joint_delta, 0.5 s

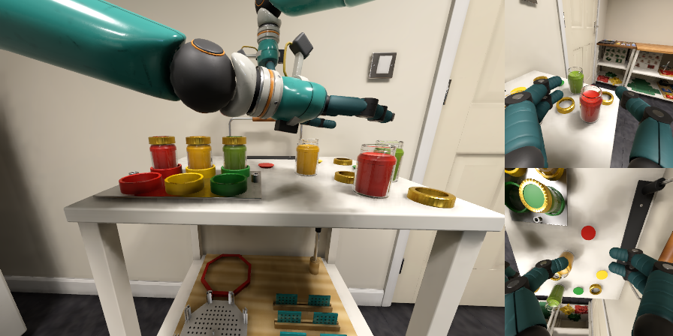R joints 131 53 -82 49 102 -102 38, 657 -233 994, 1 0 -100, 98 -21 1, 56, tips 0 -37 135, 12 36 136, -12 36 136. L joints 119 32 -92 106 142 13 38, 400 -275 941, 2 -99 -16, -100 -1 -1, 78, tips 0 48 145, 12 -47 147, -12 -47 147. Torso joints 356. Base. Camera 177 -29 927, 92 -31 -24, -32 -95 0

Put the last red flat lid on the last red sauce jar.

R501503500506500500503501t500500500i500500500m500500500 L502501498502501502500501t500500500i500499500m500499500 B490502501
